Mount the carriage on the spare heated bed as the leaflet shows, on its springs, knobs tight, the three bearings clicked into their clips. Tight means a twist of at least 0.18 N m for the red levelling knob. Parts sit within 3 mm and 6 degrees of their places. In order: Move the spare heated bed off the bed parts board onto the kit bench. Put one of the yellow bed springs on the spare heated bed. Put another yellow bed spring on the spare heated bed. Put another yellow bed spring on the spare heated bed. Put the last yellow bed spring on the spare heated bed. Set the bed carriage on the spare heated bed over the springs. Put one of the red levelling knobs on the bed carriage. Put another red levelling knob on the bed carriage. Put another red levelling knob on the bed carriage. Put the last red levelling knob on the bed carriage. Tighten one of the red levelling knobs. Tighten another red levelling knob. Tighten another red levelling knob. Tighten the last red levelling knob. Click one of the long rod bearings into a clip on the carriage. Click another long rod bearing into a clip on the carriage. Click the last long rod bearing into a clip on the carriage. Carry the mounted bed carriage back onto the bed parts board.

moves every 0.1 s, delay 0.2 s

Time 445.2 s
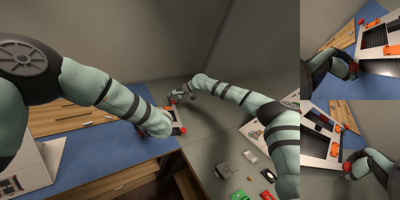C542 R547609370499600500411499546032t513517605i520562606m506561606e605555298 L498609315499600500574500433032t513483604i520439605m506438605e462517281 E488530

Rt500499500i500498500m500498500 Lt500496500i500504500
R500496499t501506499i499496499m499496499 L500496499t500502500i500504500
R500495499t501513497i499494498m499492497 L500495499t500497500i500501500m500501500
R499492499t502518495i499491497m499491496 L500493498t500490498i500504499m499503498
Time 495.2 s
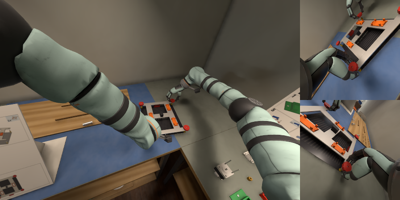C542 R546608374500600500400500498029t513519604i520561605m505560605e588560307 L504608313500600500508500400028t513481605i520440606m505441606e463505274 E488530

R500498498500521500500t500503499m500498499 L499498498500521500500t501489497i499505498m500506497
R499498498500535500500t501507498i499498499m500494498 L499499498500535500500t501487497i499506498
R499498498501546500500t501512497i499495499m499492498 L499499499500546499500t500490498i499505499e455511510
R499498498501551500500t502513497i499494499 L498498499500551499500t500489497
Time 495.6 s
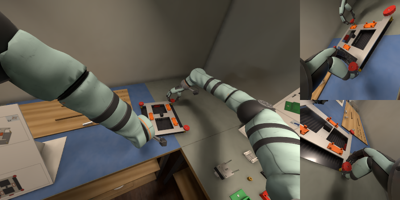C542 R546608374501600500403501524027t512520604i520560605m506560605e594560304 L504608313499600500482500402025t514479604i520442605m505442605e457506276 E488530

R499498498500552501500t502513497m500492498 L498498499500552500500t500487497i500506499m500506498
R499498498501551501500t502514497i499493499m500491498 L499498499500552500500m500507498
R499498498501550500500e491485506 L499498499500551499500t500486497i499508498m500508498
R499498499501550500500m500491497 L499498499500551499500
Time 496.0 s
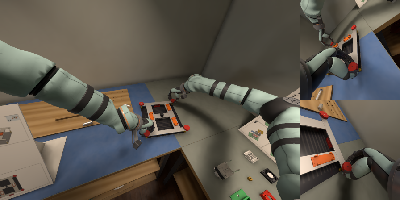C542 R546608373501600499446501584024t512522604i520558605m505559605e605552298 L504609313499600501419500442024t514479604i520442605m505442605e442509278 E488530

R498498499501551500500 L499499499499551500500
R499498499500552499500 L499499499499552501500
R499498499500552499500 L498498500500552500500
R498498500500552499500t502512497i499495499m499493498e455497519 L499498500500552500500
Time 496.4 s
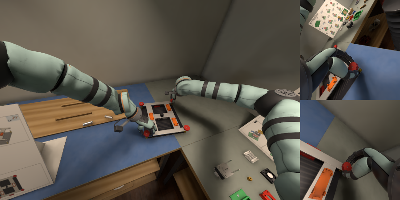C542 R546608373499600500520501598024t512522604i520558605m506558605e599548302 L504609313500600500401500516024t514479604i520443605m505442605e444513280 E488530

R498498500500551498500i499496499 L500499499500551500500
R498497499500544498500t503511497 L500499499500544500500t499487497i499506499m500507498e519533509
R499497499500535499500 L500498499500534501500e511530507
R499497499500520499500 L500498499500519501500
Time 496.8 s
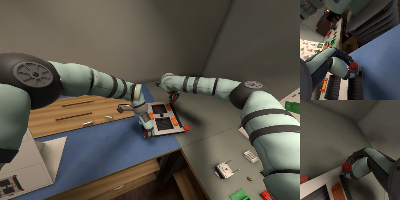C542 R546608374499600500582501557024t511521604i520558605m505558605e582546309 L504608313501600500441500580024t514479604i520443605m505443605e453524285 E488530

R499497498501507499500t502513497i499495499 L500499498500507500500t499489497m500506498
R499498498t502514496m500492497 Lt499490497i499506498
Rt502514496i499494498 Li500505498m500505498
Lt499490498i500504499
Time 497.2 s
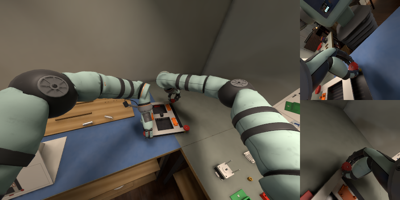C542 R546608374499600501594500535024t512521604i520558605m505558605e574546311 L504609313500600500462500592024t513479604i520443605m505442605e456531286 E488530

Lt499487497i499505499m500506498
Rt502514496 Lt499485496i499506499m500507498
L500498497t499484496i499508499m500508498
Li499508498
Lt500485496i499507498
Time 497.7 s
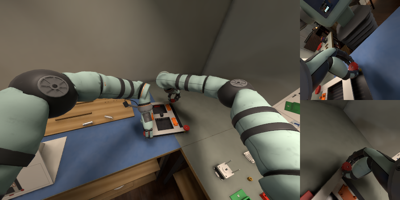C542 R546608374500600501594500535024t512522604i520558605m505558605e573546311 L504609313500600500462500592024t513479604i520443605m505443605e456531286 E488530

Lt500487497i499505499m500506498
Lt500489497i499504499m500505498
Lt499490498
Lt499491498i499504499m500504499e508499499
Li499503499
Rt501507499i500497500m500496499 L499498498500499500500t500496499i500502499m500502499e506499499
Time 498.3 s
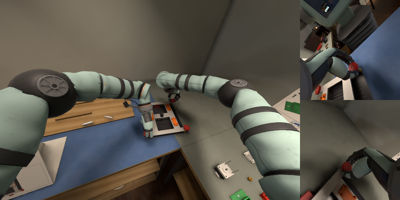C542 R546608374500600501594500535024t512522604i520558605m505558605e573546311 L504609313500600500462500592024t513480604i520443605m506443605e456531286 E488530

R499498498500498500500t500499500i500501500m500501500 L499498499500498500500t501500500i501500500m500500499e501502500
R500498498500483500500 L499498499500483500500t500501500i500499500m500499500e481502503
R500498498500462500500t500498500i500502500m500502500 L499498498501461500500t500502500i500498500m500498500
R499498498500449500500t499498500i500502500m500502500 L499498498501448500500t500502500i499498500m500498500
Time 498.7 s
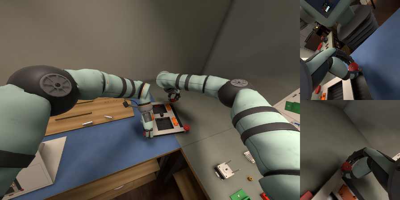C542 R546608373500600501593500536026t512521604i520559605m505559605e574546311 L504608313500600500461500592026t513481604i521443605m506442605e458529285 E488530

R499498498500445500500t499497500i500503500m500503500 L499497498500444499500t500503500i500497500m500497500
R500498498500444500500t500495500i500505500m500504500e539504483 L499498498500443499500t500504500i500494500m500495500
R500498499500444500500i500504500 L500498499500443499500i500495500
R500498499500445501500i500502500 L499498499500444499500
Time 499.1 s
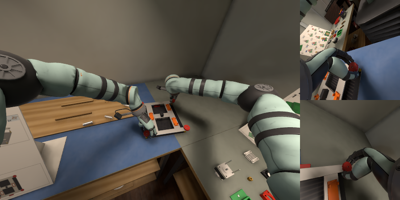C542 R546608373500600500549500587031t512518604i520561605m505562606e591547306 L504608312499600500411499545031t513483604i520440605m506439605e443521284 E488530

R500498499500447501500 L499498499500446499500
R500498499501448501500 L499498499500448500500
R501498500500449502500 L498499498500448500500
R500497501500449502500 L498499498501448500500
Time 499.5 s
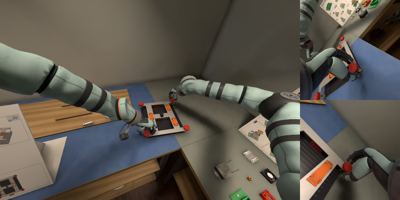C542 R545609373501600499469501595038t512514604i520565605m505565606e603549299 L504608313500600500407500463038t512486604i520435605m506435606e441510279 E488530

R499497500500447501500 L499499499501446501500e544490490
R499498499500448501500 L499499499501447501500e538499494
R498498498500455502500 L499499498501455501500e527505498
R497498498500467501500 L498499498500467501500e517507501
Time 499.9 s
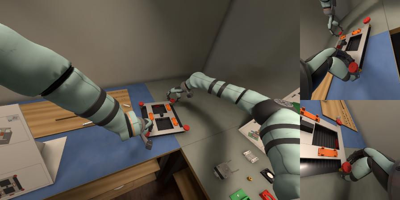C542 R546608374501600500411501546038t512514604i520565605m505565606e600557301 L504608313501600499462500408038t512486604i520435605m506435606e455504275 E488530

R498498498500483500500 L499498498500483501500
hold
R499498497500500499500 L500498497501499500500
hold
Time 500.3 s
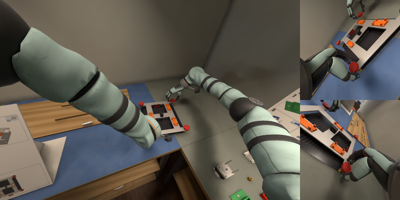C542 R546608374499600500400499497038t512514604i520565605m505565606e588560306 L504608312500600500511499401038t512486604i520435605m506435606e463505273 E488530

hold
R500499498t500504500i500497500m501496499 L500500499500501500500t500495500i500504500m500504500
R501499498t500505500i500496500m501495499 L501500499t500494500i500505500m500506500
R501499498500501500500t500505500i500496500m500495500 L501499499500501500500i500505500
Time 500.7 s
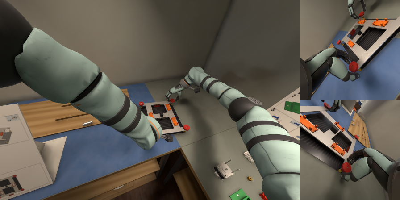C542 R545608374500600500400500497038t512514604i520565605m505565606e587560307 L504608312500600500512500401038t512486604i520435605m506435606e464505274 E488530

R500498498500502500500t500504500i500496500m500496500 L500498499500502500500t500496500i500505500m500505500
R500498498500503500500t500504500i500496500m500499500 L499498498500503500500t500499500i500501500m500502499
R500498498500505500500t500501500i500499500 L499498498500505500500t501495499i499502500m500503499
R500498498500513500500t501504499i500499500m500497499 L500499498500512500500t501489498i499505499m500506498
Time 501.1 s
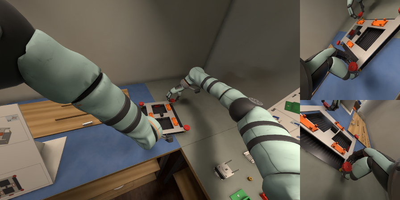C542 R546609374500600500400500499029t512519604i520560605m505560605e588560306 L504608312500600500510500400028t513481604i520440605m506440606e464505274 E488530

R500498498500522499500t501510498i499496499m500493498 L500499498500521500500t501487496i499507498m499507497
R500498498500534499500t502514496i499494498m499491497 L499498499500535500500
R499498499501545500500i499494499e529483485 L498498499500547500500t500486496i499509498m500509497
R499498498501549500500t502514497i499493499m499490498 L498498499500551499500
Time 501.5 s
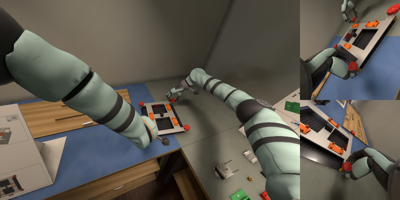C542 R546609373500600500402501518026t512521604i520559605m506560605e595560304 L504609312500600500491500400025t513478604i520441605m505441605e458506276 E488530

R499497498501549501500m500491498 L498499499500551499500
R499498498501549501500t501514497 L498499499500550499500
R499498498500549501500t501514496m500492497 L499498499500550500500
R499498499500550500500 L499498500500552500500
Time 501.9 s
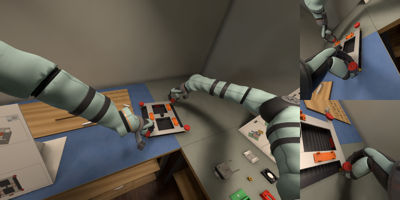C542 R546609374501600500437501578024t513521604i520558605m505558605e605550298 L504609313500600500426500433024t513478604i520442605m505442605e442510279 E488530

R499498499501551499500t501512497i499495499m500493498 L499498500500552500500e510516509
R499498499501551499500i499496499 L498498499500552500500
R499498499500552499500t501511497 L498499499499553500500
R499498499500552499500 L499499500499553500500
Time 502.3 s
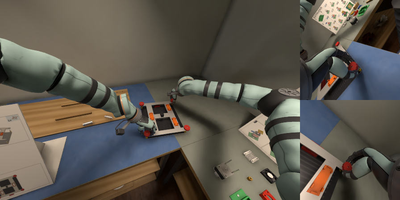C542 R546609374499600500508500600024t512521604i520558605m505558605e599546302 L504609313500600501400500504024t513479604i520442605m505442605e444512280 E488530

R499497499500551498500i500496499 L499499499500552500500
R499497499500544498500t502513497e454498514 L500498499500545501500e522531508
R498497499500535499500t502514496i500496499 L500498499500535501500e514529506
R498497499500521499500 L500499499500521500500
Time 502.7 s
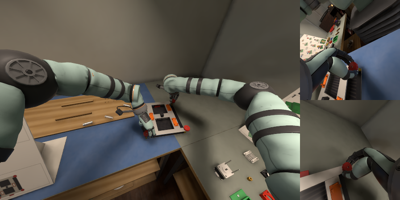C542 R546609374499600500576501565025t512521604i520557605m505558605e583546309 L504609313501600500434500575024t513479604i520442605m505442605e453524285 E488530

R498497498500508499500m500492497 L500498498500508500500
Rt503509498i499498499m500494498 L500498497
Ri499497499 Lt499486497i499506499m500507498
Rt502508498m500495498 Lt499488497i499505499m500506498
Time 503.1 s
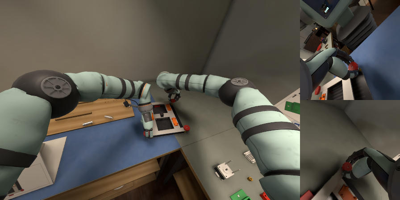C542 R546609374500600501593500536024t511522604i520557605m505559605e573545311 L504609313500600500464500593024t513479604i520442605m505442605e457531286 E488530

R499498498500499500500t500503499i500499500m500498499 L499498498501499500500t500495499i500502499m500502499
R500498499500496500500t499500500i501500500m500501500 L499498498501496500500t500500499i500500499m500499500e491505502
R500498499499479500500t499499500i500501500 L499498498500478500500t500501500i500499500m500499500e475502503
R499498498499458500500t499499500i500502500m500502500 L499498499500457500500t500501500i500498500m500498500
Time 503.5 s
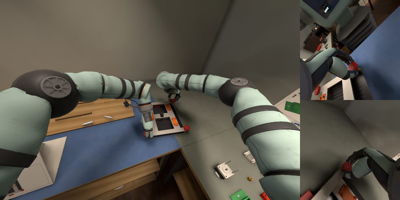C542 R546609374500600501593500536025t513521604i520558605m505559605e573545311 L504609313500600500463500593025t513479604i520442605m505442605e457531286 E488530

R500498498500446500500t499498500i500503500m500503500 L499498499500446499500t501502500i500498500m500498500
R500498498501443500500t499496500i500505500m500505500 L500498498500443499500t501504500i500496500m500496500
R500498498500443501500t500495500 L500498498500443499500t500505500i500495500m500495499
R500498498500444501500e534503482 L499498499500443499500m500497500
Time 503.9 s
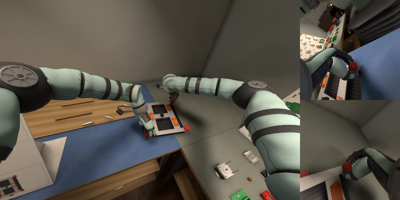C542 R546609374500600499562500579029t512519604i520560605m505561605e587546307 L504609313499600500420499560029t513481604i520440605m505439605e443527286 E488530

R500498499500446501500 L499498499500445499500
R501498499500449501500t501499500 L498498499500448499500
R501498499500450501500 L498498499501450500500
R500497500501451501500 L498499499501451501500e541479488
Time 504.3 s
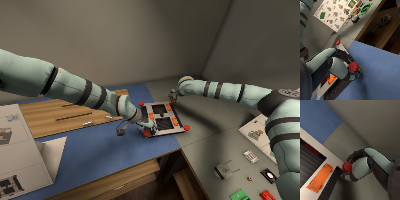C542 R546609373501600499482501598038t512514604i520564605m505565605e602547300 L504609313500600499402500480038t513485604i520435605m505435605e438514281 E488530

R500497500500451502500 L499499499501450501500
R499498500500447501500 L498499500501446500500e545490488
R498498499500447501500 L498498500501446500500e532501495
R498498499500455501500 L497499498500455501500e520508501
